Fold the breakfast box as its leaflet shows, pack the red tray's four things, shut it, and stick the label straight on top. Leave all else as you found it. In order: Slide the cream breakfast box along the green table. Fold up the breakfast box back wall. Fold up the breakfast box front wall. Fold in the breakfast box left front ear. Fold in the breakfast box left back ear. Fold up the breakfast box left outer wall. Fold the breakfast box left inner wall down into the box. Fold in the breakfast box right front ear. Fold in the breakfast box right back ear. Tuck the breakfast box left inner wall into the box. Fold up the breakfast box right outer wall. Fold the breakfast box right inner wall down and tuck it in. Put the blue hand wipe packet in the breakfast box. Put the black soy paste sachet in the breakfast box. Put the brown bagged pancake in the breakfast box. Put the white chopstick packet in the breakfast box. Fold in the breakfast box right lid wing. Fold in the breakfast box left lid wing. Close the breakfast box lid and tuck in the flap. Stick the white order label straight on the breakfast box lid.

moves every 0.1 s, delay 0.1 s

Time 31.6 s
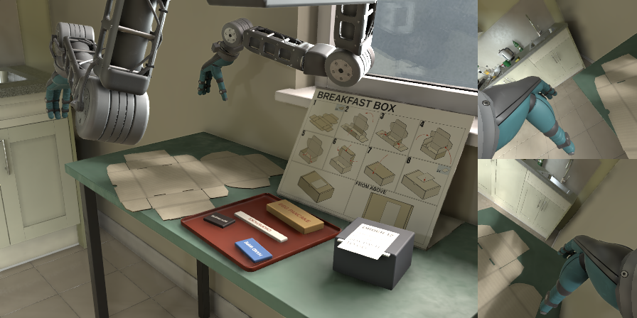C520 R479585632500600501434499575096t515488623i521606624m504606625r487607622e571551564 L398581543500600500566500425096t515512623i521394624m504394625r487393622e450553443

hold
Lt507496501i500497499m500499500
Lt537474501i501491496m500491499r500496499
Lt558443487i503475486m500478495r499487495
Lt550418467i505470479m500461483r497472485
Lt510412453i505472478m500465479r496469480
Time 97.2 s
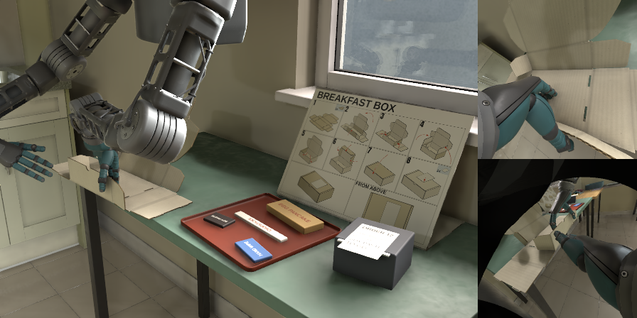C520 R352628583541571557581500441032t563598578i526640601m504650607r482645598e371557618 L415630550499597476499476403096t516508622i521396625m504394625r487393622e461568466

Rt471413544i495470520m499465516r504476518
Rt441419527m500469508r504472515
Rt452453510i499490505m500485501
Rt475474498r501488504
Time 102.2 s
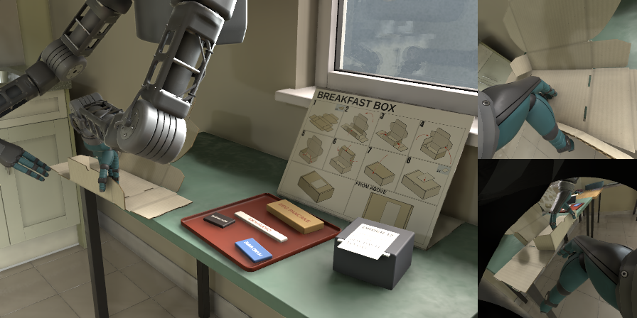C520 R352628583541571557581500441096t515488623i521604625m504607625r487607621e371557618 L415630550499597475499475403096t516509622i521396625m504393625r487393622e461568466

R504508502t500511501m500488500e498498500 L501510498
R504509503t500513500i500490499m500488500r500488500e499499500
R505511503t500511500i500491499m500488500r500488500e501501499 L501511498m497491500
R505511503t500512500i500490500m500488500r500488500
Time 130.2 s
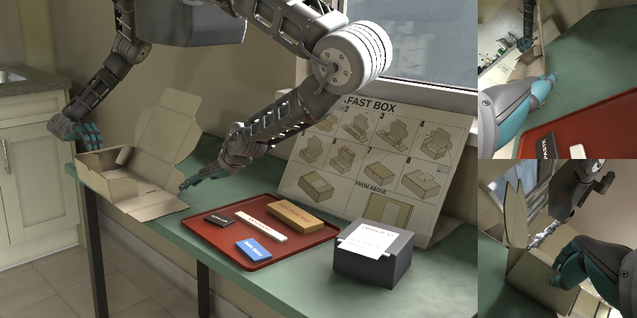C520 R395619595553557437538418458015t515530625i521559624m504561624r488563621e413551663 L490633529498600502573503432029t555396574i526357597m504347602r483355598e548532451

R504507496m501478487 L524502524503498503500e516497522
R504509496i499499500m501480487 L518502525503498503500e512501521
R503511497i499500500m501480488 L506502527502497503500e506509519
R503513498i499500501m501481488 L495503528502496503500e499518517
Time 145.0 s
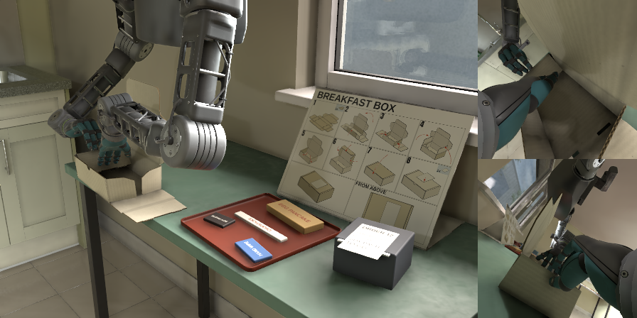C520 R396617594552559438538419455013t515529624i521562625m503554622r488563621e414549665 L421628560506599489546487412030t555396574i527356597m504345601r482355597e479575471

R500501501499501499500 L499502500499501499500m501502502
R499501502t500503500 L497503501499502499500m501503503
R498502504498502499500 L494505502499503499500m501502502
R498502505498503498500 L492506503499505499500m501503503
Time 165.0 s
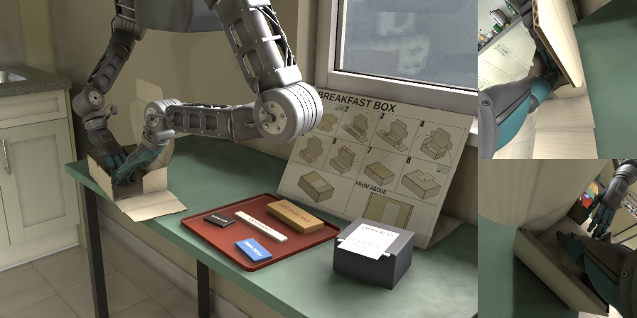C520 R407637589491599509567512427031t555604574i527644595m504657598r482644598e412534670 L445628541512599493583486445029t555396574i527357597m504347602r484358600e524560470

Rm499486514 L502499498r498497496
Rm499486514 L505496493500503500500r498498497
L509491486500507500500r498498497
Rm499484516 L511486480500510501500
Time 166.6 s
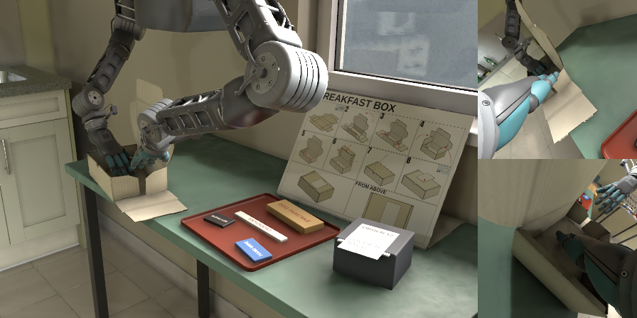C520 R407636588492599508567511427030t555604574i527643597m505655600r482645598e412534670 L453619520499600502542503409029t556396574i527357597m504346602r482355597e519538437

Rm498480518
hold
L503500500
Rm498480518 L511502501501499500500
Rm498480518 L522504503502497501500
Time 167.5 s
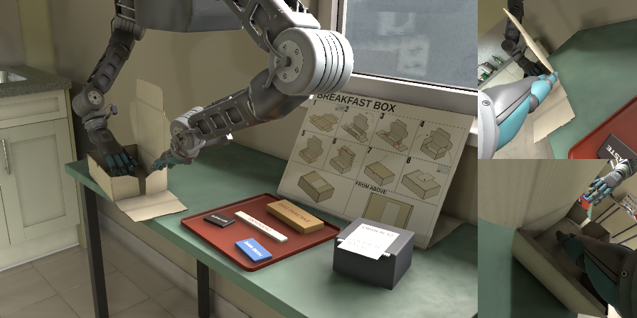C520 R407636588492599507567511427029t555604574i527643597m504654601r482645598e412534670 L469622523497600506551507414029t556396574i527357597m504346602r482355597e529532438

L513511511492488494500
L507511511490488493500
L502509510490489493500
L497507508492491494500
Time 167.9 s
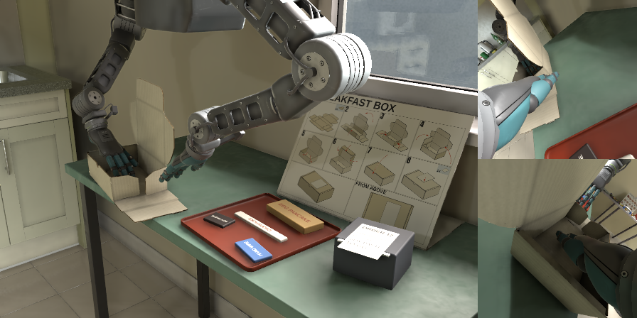C520 R407636588492599507567511427029t555604574i527643597m504654602r482645598e412534670 L475627528506600495565492424029t556396574i527357597m504346602r482355597e539536450

L490504505496497497500
L484501502499503499500
L480500500500506500500
L480500499500508500500
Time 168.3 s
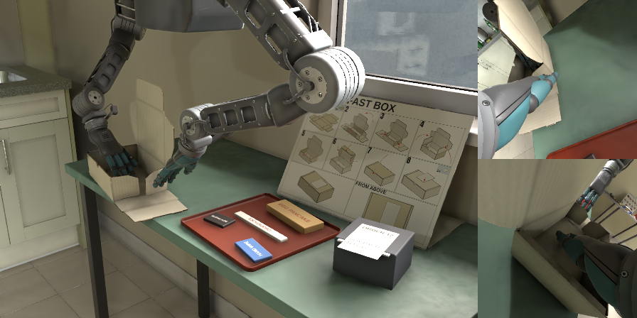C520 R407636588492599507567511427029t555604574i527643597m504654602r482645598e412534670 L470628530510599489566485426029t556396574i527357597m504346602r482355597e538542457

Rm498479518 L480499500500509500500
L480499500500510500500
L480500503500511500500
L480500504500511500500
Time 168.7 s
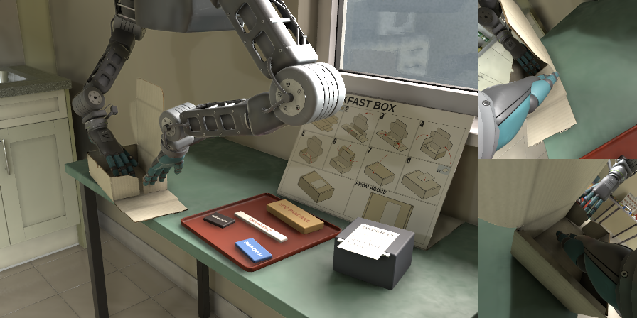C520 R407636588492599507567511427029t555604574i527643597m504654602r482645598e412534670 L461628530509599488555485418029t556396574i527357597m504347602r482355597e530548456

L481500506500511500500
L481500506500512500500
L482499508501514500500
L483499509501515500500
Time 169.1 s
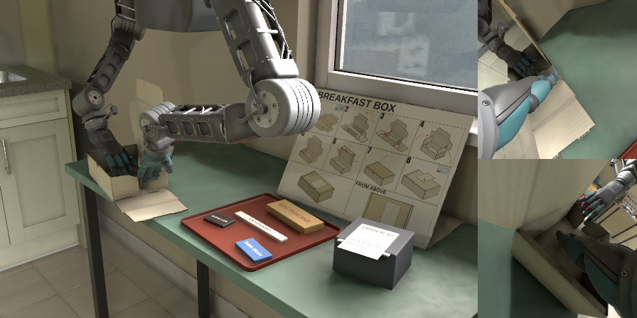C520 R407636588492599507567511427029t555604574i527643597m504654602r482645598e412534670 L453629532506599486539485409029t556396574i527357597m504347602r483355597e520554456

L485500510500516500500
L488500512500517500500i500499499
L491500510500515500500
L495500508500512500500
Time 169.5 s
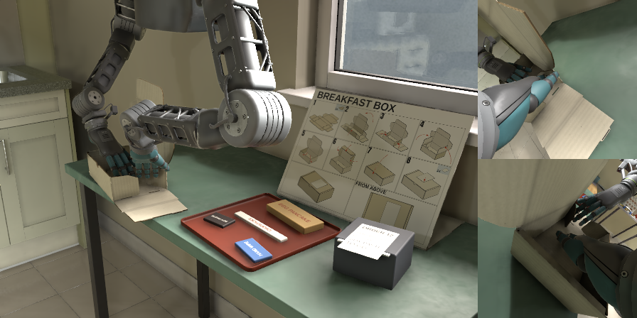C520 R407636588492599507567511427029t555604574i527643597m504654602r482645598e412534670 L446629536503599485516485402029t556396574i526358598m504347602r482355597e508559457

L498499504500507500500i501498498
L501498500500501500500
Rm498479519 L505494491500495500500
L509489484500491500500i502499498
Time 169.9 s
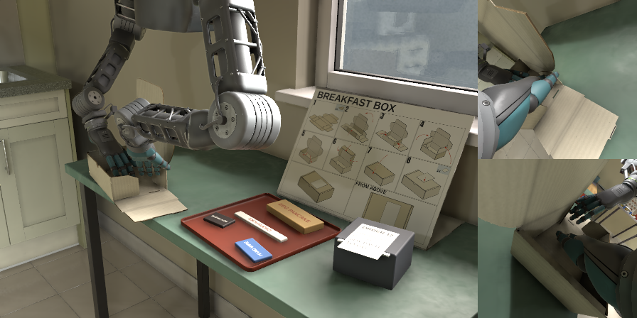C520 R407636588492599507567511427029t555604574i527643597m504654602r482645598e412534670 L445628537502599485509485402030t556396574i526356597m504347602r482355597e504561457

L514484481500490500500i502498498
Rm498479518 L516480481500490500500i501499499
Rm498480518 L512479482501491500500
L504480482502493500500i499501501
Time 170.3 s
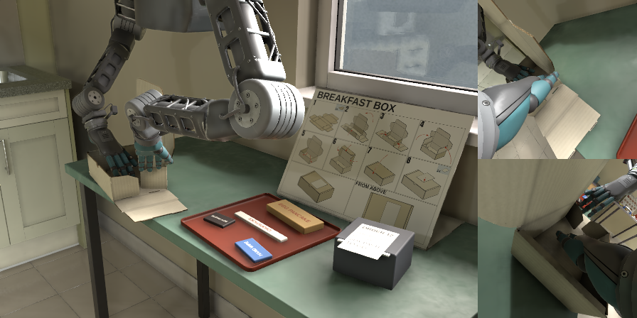C520 R407636588492599507567511427029t555604574i527643597m504654602r482645598e411534670 L451620530504599486524485404030t556396574i528355595m504347602r482355597e513554451

Rm498480518 L488487477504497501500i499501501
Rm498480517 L474494470505501502500i499501501
L466500465505503501500i500501501
L465504463504503501500
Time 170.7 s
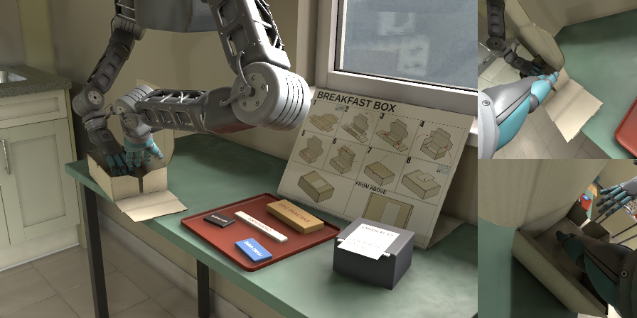C520 R407636588492599507567511427029t555604574i527643597m504654601r482645598e411534670 L443616517502600493526493404030t556396574i527356597m504346602r482355597e512546441

Rm498478518 L466507462501502500500
L468510462498502499500
L472510470498501496500
L478508481500500493500
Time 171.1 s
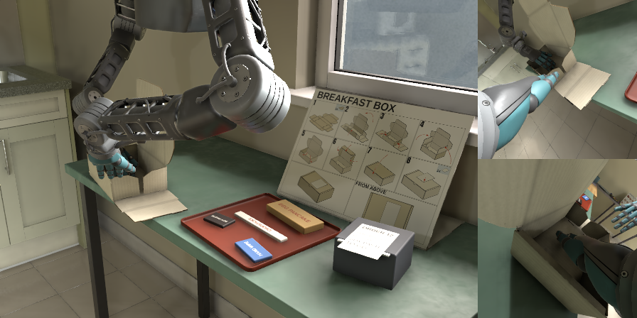C520 R407636588492599507567511427029t555604574i527643597m504653602r482645598e412534670 L430619502503600493524492403029t556396574i527357597m504346602r482355597e506545438

L485507494504498489500
L491506504506496486500
L493506509507496484500
Rm498479518 L494506511507496484500
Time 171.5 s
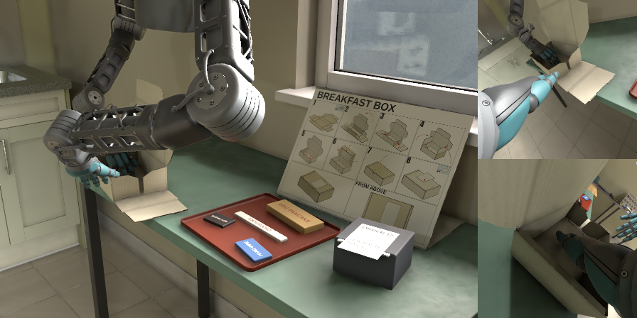C520 R407636588492599507568511427029t555604574i527643597m504653602r482645598e412534670 L425622501521598500526494404029t556396574i527357597m504346602r482355597e496549439

L494506510507495484500
L495506510507495484500
L494506510507496484500
L494507510507496484500
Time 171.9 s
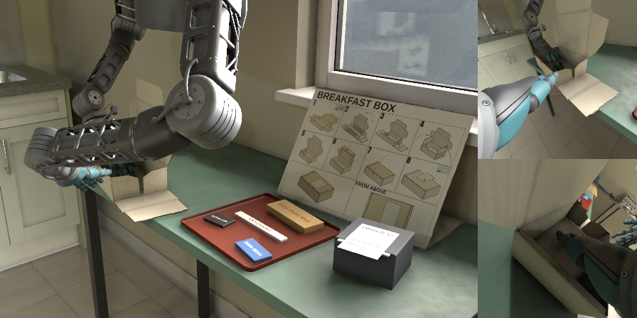C520 R407636588492599507567511427029t555604574i527643597m504653602r482645598e412534670 L423624506543589513532498405029t556396574i527357597m504346602r482355597e487554445

L494507509507496484500
L495507509507496485500
L495505508506496487500
L497504506504497491500
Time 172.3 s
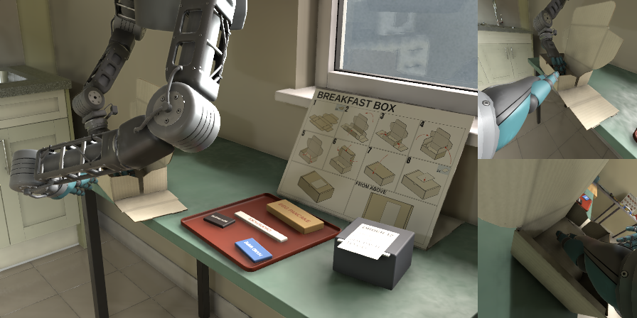C520 R407636588492599507567511427029t555604574i527643597m504653602r482645598e412534670 L421626510561575525538500407029t556396574i527357597m504346602r482355597e478558452

Rm499479519 L499502503502499496500
hold
L500500500500500500500
hold
hold
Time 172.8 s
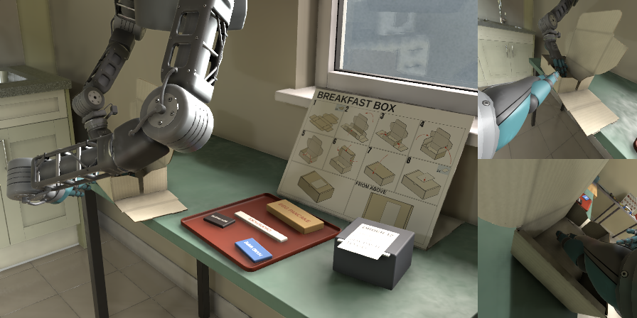C520 R407636588492599507567511427029t555604574i527643597m505654602r482645598e412534670 L421627512565570528539500408029t556396574i527357597m504346602r482355597e475559455

Rm498479518 Lt510508504i499504505m500502502r500501500
Lt523533520i497513513m500511510r501506506
Lt514562538i495529523m500525518r503516513
Lt480585545i496530521m500537519r504521517
Rm498479518 Lt442586530i497520512m500532512r503523515
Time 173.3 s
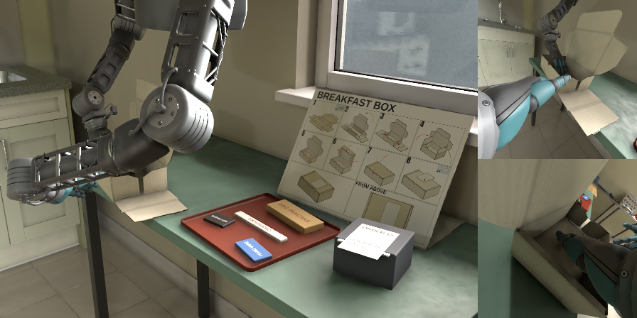C520 R407636588492599507567511427029t555604574i527643597m505653602r482645598e411534670 L421627512565571528539500408046t576425593i524370611m504358612r484362604e475559455

Lt450555513i499512506m500521506r502518509
Lt467529499m500510502r501515506
Lt488511497r501510503
Lt493505498
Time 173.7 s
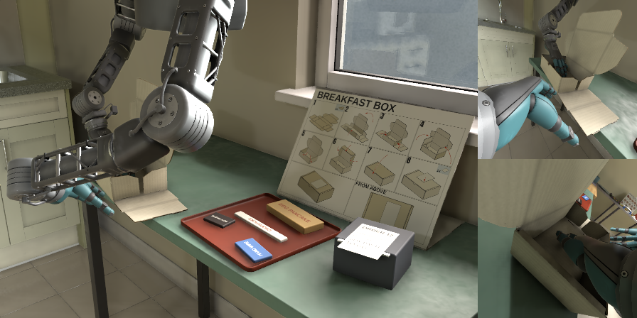C520 R407636588492599507567511427029t555604574i527643597m505653602r482645598e411534670 L421627512565571528539500408096t522507625i521393624m504392625r487388619e475559455

hold
L500501500t498489501i500510501m500507500r500508501
L501503500t499483502i500516502m500512500r500513500
R498509505 L501506501t499484501i500514501m500511500r500513500
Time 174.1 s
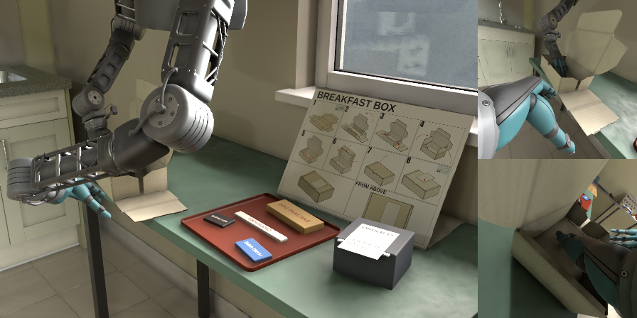C520 R407636588492599507567511427029t555604574i527643597m505653602r482645598e411534670 L421627512565571528539500408096t516510623i521397625m504395625r488395621e475559455

L502509503t500488500i500512500m500512500r500512500
R498510504 L502511504t500489500i500510500m500512500r500513500
Rm498478518 L502512504t500488500i500511500m500512500r500512500
L502513504500499500500t500490500i500510500m500512500r500512500
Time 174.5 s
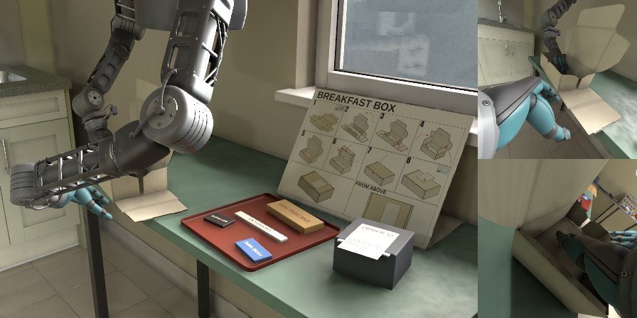C520 R407636588492599507567510427030t555604574i527643597m505654601r482645598e411534670 L422631513565570528539500408063t515491625i521415626m504411625r488412622e474560456

L502512503t500497500i500505500m500510500r500505500
L503512503t500498500i500504500m500505500r500505500
Rm497477519 L502512504i500503500m500500499
L503512504t501490498i500507499m500502499
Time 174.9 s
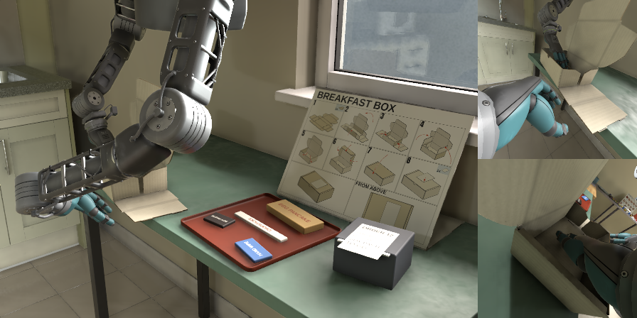C520 R407637588492599507567510427029t555604574i527643597m505654601r482645598e411534670 L423637515565570529540500408043t515483625i521425626m504424625r488424622e473562460

L506510505t500497499i500502499
L509507507t500501500i500498500m500502501
Rm497476520 L514504509
L517501509
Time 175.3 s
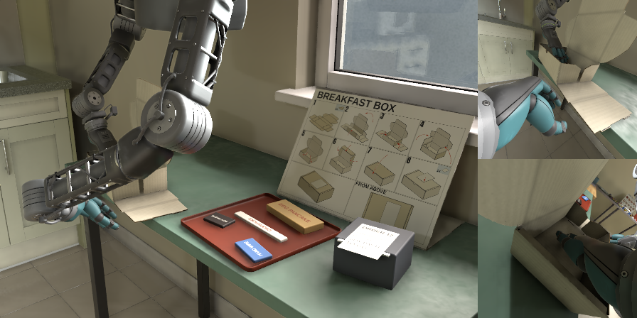C520 R407637588492599507567510427029t555604574i527643597m505654601r482645598e411534670 L425640517565570529540500408037t515478624i521428625m504426625r488425622e474563461

L517498509500499500500
Rm497476520 L514495507501498500500
R498509505 L513490506502498500500
Rm494476520 L510486505504497501500
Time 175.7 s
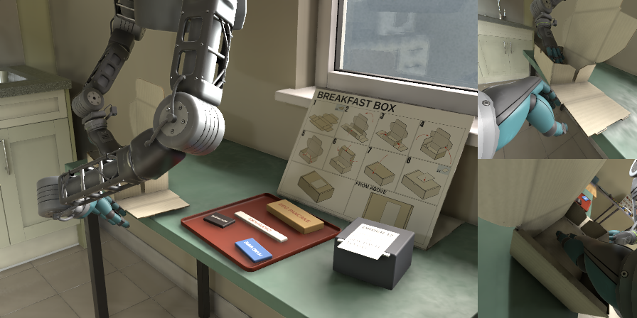C520 R407637588492600507568510427029t555604574i527643597m507654601r482645598e411534670 L430640520564571530542500409039t515481624i520427625m504426626r488425622e480563460

Rm493476521 L506483504506495503500
Rm492475521 L505483505508493504500i502498500
L505484507510491505500
Rm491474522 L504485509510490507500i503498500
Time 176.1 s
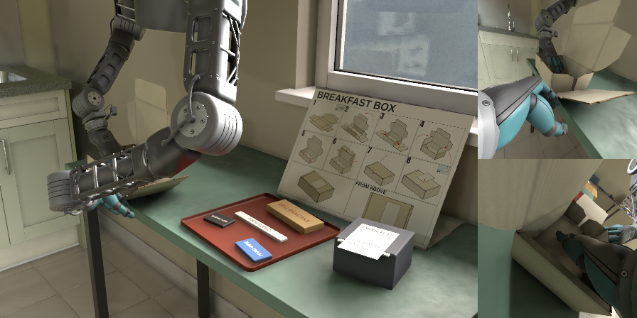C520 R407637588493599507568510428030t555604574i527643597m508655600r482645598e411534670 L432633522558571540549509413040t515481624i520426625m504426626r488425622e489562458

L503487511509489510500
Rm490473522 L504489512509489511500
Rm489473522 L504491514507490513500
L504492515505492514500i503498501
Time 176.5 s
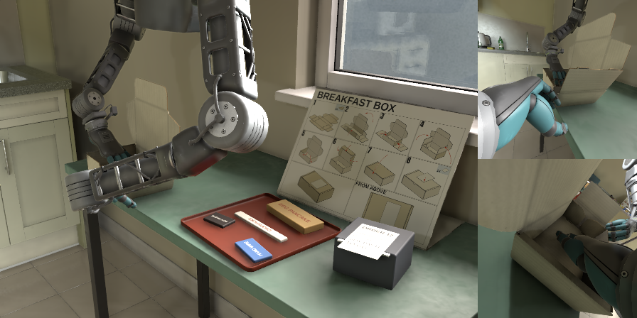C520 R408637588493600507569510428030t555604574i527643597m508655601r482645598e411534670 L432628527541571557560526425040t515481624i520426625m504426626r488425622e501562458

Rm489473522 L502492514502493515500
Rm490472522 L500491512499494515500m500499500
Rm489472522 L501487512497497514500i499500500
R495508503507502506500 L502482512495501512500i498501499m501497500e511493494
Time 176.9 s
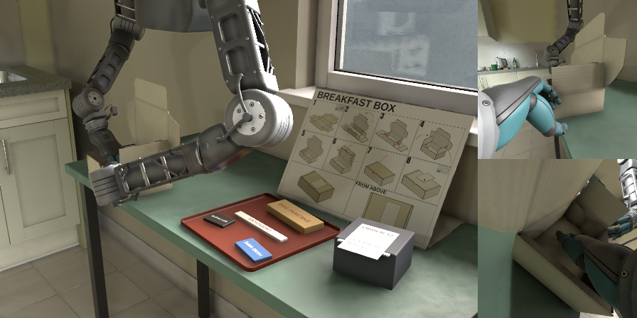C520 R408637589493600507569510428030t555604574i527643597m506654601r482645598e411534670 L432625532518576563561541432040t515481624i523424626m503428625r488425622e511561461

Rm489471522 L502479512494504509500e504493490
L501477513494507507500m501491502
Rm488472522 L499478516493510506500i499500500m502490502
L499481519491512506500m502489502
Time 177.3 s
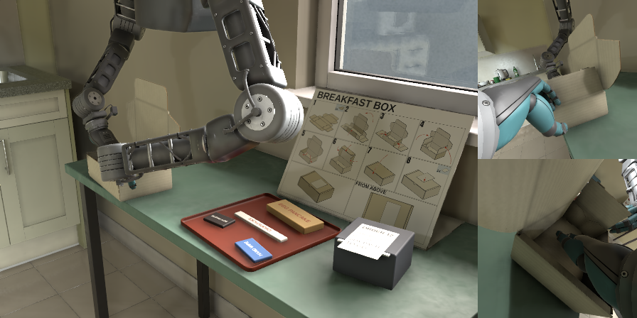C520 R408636588493600506569510429029t555604574i527643597m506653602r482645598e411533670 L431617535508583555553543427037t515481624i521426625m503432624r488425622e514558457

Rm488472521 L495486519490513507500m502491502
L493489519490514507500m501490502
L495494519493512505500m500491502r501497501
L497498513495508504500m500494501r501495501
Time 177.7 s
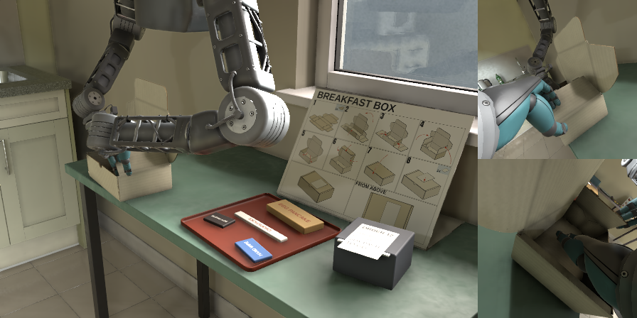C520 R408636589493600506570510429029t555604574i527643597m505653602r482645598e411533670 L430611542509590542535536414041t515481624i521426625m505424625r487428621e507560457

L497500505m499498501
Lm499500500r500496501
Lm499501500r500496501
Lm499502500r499497501
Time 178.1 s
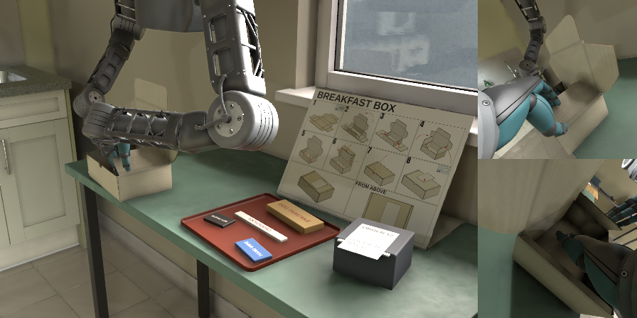C520 R408636589493600506569510429029t555604574i527643597m503653602r482645598e411533670 L429610545508592537528534410043t515481624i521426625m505420626r488425621e503561458

Rm491472521 L501501499500500501500t500493500i500506500m500507499r499506500
L506503499504501504500t500488500i500511500m500513499r499512500
L513507499509501508500t500489500i500511500m500513499r500513500
L517509498512500510500t500494500i500504500m500512500r500505500
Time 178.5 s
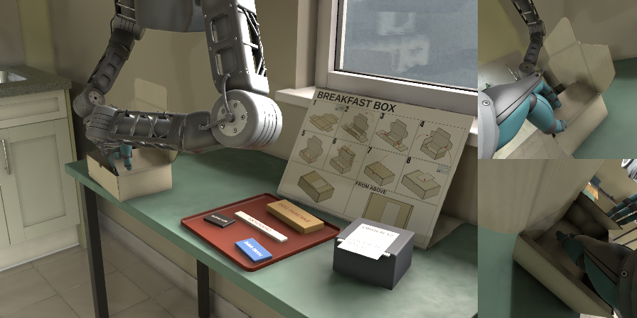C520 R408636589493600506569510429029t555604574i527643597m504653602r482645598e411533670 L431611546504591541526539411026t515473624i521434625m504430625r487433622e505561458

L520510497514500511500t500497500i500504500m500505500r500503500
L518510497514499512500t500497500m500504500
L516510498514497511500t500496499m500501500r500501500
Rm491472521 L511509499513492508500t501489497i500506498m500504499
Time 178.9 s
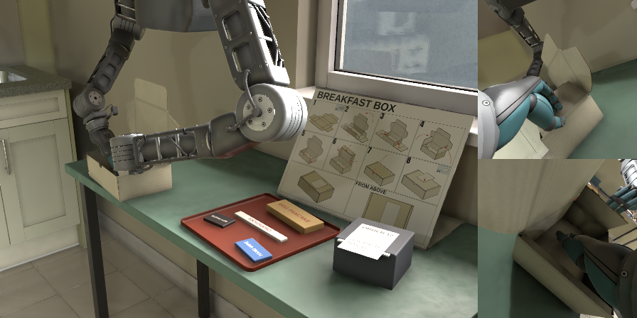C520 R408636589493600506569510429029t555604574i527643597m504653602r482645598e411533670 L438614545489581558518559421014t515468624i521439625m504438625r487439621e515558458

Rm492472521 L507507499512488505500t501484494i500510497m500505498
L505506500512487504500t501489496i500507498
L503505500511487504500t500496499i500503500
L501505500508489503500t499511504i500494502m500497502
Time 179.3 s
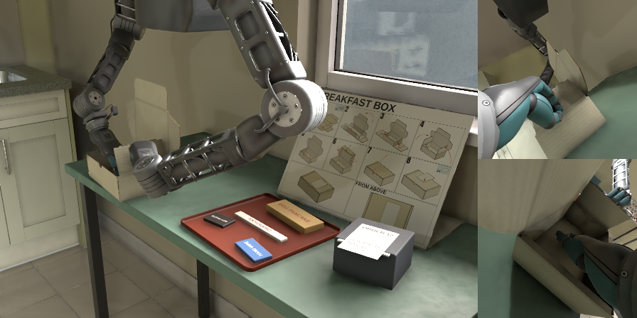C520 R408636589493600506569510429029t555604574i527643597m504653602r482645598e411533670 L441617546472567569525574438000t516456621i521445624m504443624r488439621e526557466

L500504501506492502500r500500501
L499504501504494502500
L499503502503495502500t500503501m500498501
L499502501502497501500
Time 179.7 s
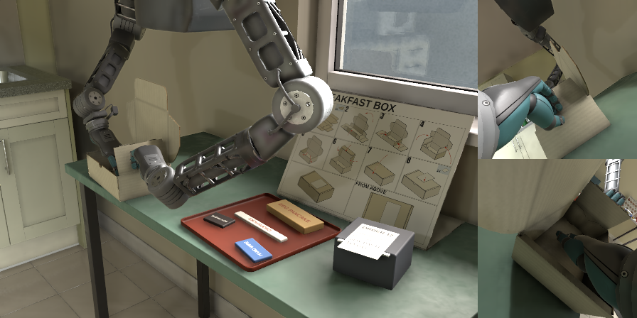C520 R408636589493600506569510429029t555604574i527643597m504653602r482645598e411533670 L441618547462560570529580447011t515466624i521440625m504441625r488439622e531557475

Lm500497501
Rm492473521
hold
hold
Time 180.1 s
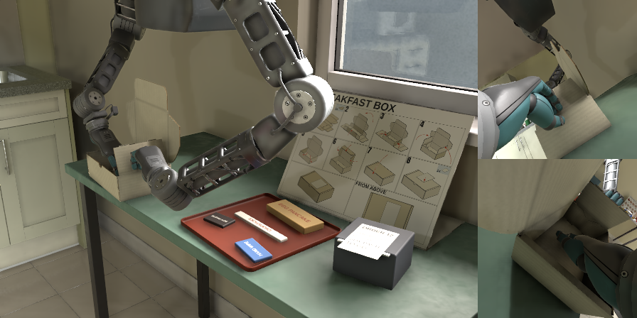C520 R408636589493600506569509429029t555604574i527643597m504653602r482645598e411533670 L441618547460559570529581449012t515467625i521440625m504441625r488439622e532557477

L498503501i501500500m499497501
L498506501
L498508501m500497501
L498509501
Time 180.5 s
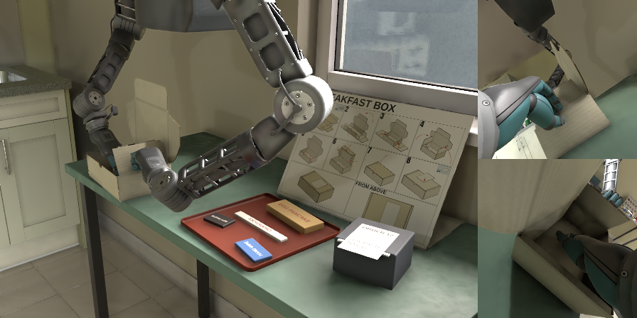C520 R408636589493600506569510428029t555604574i527643597m505653602r482645598e411533670 L441619547460558570529581449013t515467625i521439625m504439625r488439622e531558477

L497509502
L497509503
L497510504i499502500m500503502
Rm491473521 L497510504i499503500
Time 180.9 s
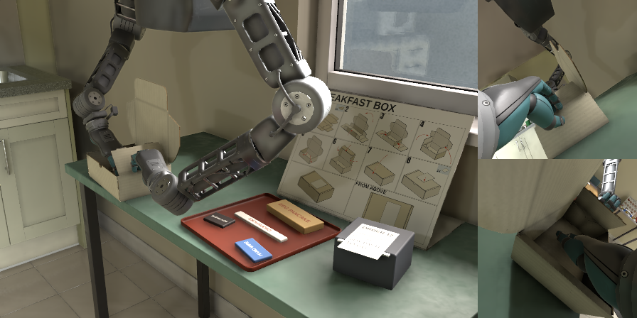C520 R408637588493600506569509428029t555604574i527643597m505653602r482645598e411533670 L441620546459558571528582450016t515467625i522437626m504435625r488439622e531558478

L497510504m500506501
Li499505499m500507500
Rm490473521 Lm500508500
Li499506498m500509499
